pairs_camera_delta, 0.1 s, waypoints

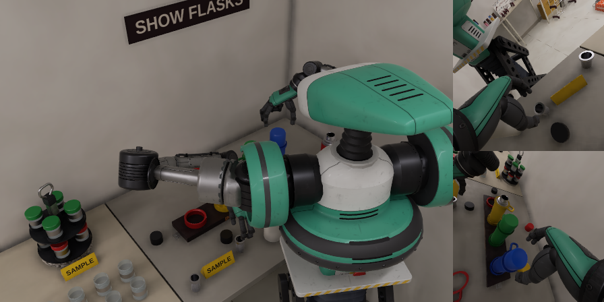R 184 -102 1539, 3 80 60, -100 1 4, 77, tips 15 1 124, 24 92 126, 6 93 125, -10 40 66, -22 39 59. L 40 241 1367, 3 80 60, -50 -51 70, 54, tips 15 -13 124, 24 -81 126, 6 -82 125, -10 -40 66, -21 -39 60. Base. Camera 1116, -3 -80 -60

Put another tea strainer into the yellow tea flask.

R: position x=+0 y=+0 z=+0 thumb thumb_x=+0 thumb_y=+1 thumb_z=+0 index index_x=+0 index_y=+0 index_z=+0 middle middle_x=+0 middle_y=+0 middle_z=+0 ring ring_x=+0 ring_y=+0 ring_z=+0 little little_x=+1 little_y=+0 little_z=-1 | L: position x=+2 y=+3 z=+2 rotation rx=+0.0 ry=+0.6 rz=+0.4 grip=+1 thumb thumb_x=+0 thumb_y=+1 thumb_z=+0 index index_x=+0 index_y=+1 index_z=+0 middle middle_x=+0 middle_y=+0 middle_z=+0 ring ring_x=+0 ring_y=-1 ring_z=-1 little little_x=+0 little_y=+0 little_z=+0 | base forward=-1 left=+0 turn_left=+0.0
